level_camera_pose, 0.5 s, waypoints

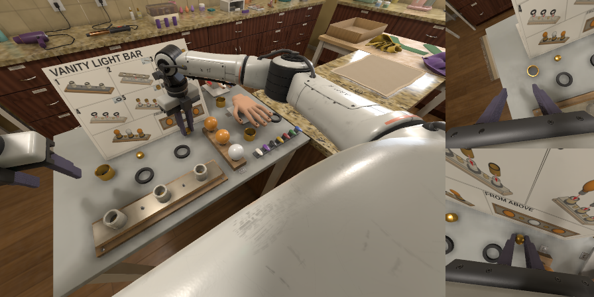R -139 446 445, 0 100 0, 72 0 70, 24. L -397 339 182, -24 94 25, 92 13 37, 70. Base. Head -32 52. Camera 1329, 0 78 62, 100 0 0
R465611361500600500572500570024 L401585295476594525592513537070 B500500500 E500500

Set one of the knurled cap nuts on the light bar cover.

R466602348501600500548500588013
